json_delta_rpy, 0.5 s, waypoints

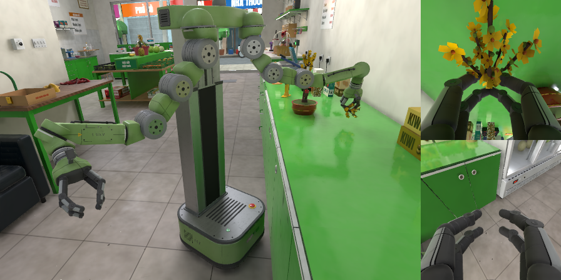R 175 -769 128, 79 -11 -60, -11 -99 3, 30, tips 18 -23 147, 18 22 147, -18 23 146, -18 -23 146. L 476 647 81, -18 30 -94, -86 -52 0, 4, tips 18 8 144, 18 -12 145, -18 -6 145, -18 3 145. Base. Camera 765 -953 523, -60 69 -39, 77 64 -5

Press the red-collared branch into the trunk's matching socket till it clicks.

{"right": {"position": {"x": 0.2, "y": 0.1, "z": 0.4}, "rotation": {"roll": -0.1, "pitch": -0.1, "yaw": 0.0}, "grip": 0.24, "thumb": {"thumb_x": 0.0, "thumb_y": 0.6, "thumb_z": -0.6}, "index": {"index_x": 0.0, "index_y": 0.3, "index_z": 0.1}, "middle": {"middle_x": 0.0, "middle_y": 0.2, "middle_z": -0.2}, "ring": {"ring_x": 0.0, "ring_y": -0.3, "ring_z": -0.2}}, "left": {"position": {"x": -1.5, "y": -13.5, "z": 16.7}, "rotation": {"roll": -0.8, "pitch": -4.9, "yaw": 5.3}, "grip": 0.00, "thumb": {"thumb_x": -0.2, "thumb_y": -28.5, "thumb_z": -19.6}, "index": {"index_x": 0.0, "index_y": 41.9, "index_z": -30.9}, "middle": {"middle_x": 0.0, "middle_y": 42.0, "middle_z": -33.9}, "ring": {"ring_x": 0.0, "ring_y": -41.6, "ring_z": -35.9}}}
